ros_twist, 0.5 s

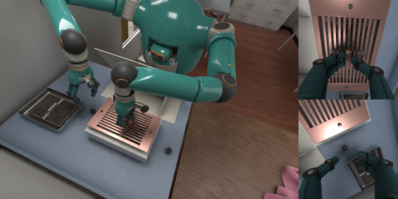R 549 -171 124, 14 1 -99, 95 -29 14, 45, tips 0 -32 145, 12 31 146, -12 31 147. L 554 27 110, 3 -1 -100, 100 6 3, 8, tips 0 12 145, 12 -13 145, -12 -12 145. Base. Camera 779 188 606, -58 -20 -79, -44 89 10

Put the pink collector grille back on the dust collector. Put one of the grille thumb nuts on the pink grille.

right_twist: {linear: {x: 0.000, y: 0.000, z: 0.000}, angular: {x: 0.00, y: 0.00, z: 0.00}}
right_gripper: {position: 0.046}
right_thumb: {thumb_x: 0.000, thumb_y: 0.000, thumb_z: 0.000}
right_index: {index_x: 0.000, index_y: 0.000, index_z: 0.000}
right_middle: {middle_x: 0.000, middle_y: 0.000, middle_z: 0.000}
left_twist: {linear: {x: 0.000, y: 0.001, z: -0.020}, angular: {x: 0.00, y: 0.00, z: 0.00}}
left_gripper: {position: 0.000}
left_thumb: {thumb_x: 0.000, thumb_y: 0.000, thumb_z: 0.000}
left_index: {index_x: 0.000, index_y: 0.000, index_z: 0.000}
left_middle: {middle_x: 0.000, middle_y: 0.000, middle_z: 0.000}
cmd_vel: {linear: {x: 0.000, y: 0.000}, angular: {z: 0.000}}
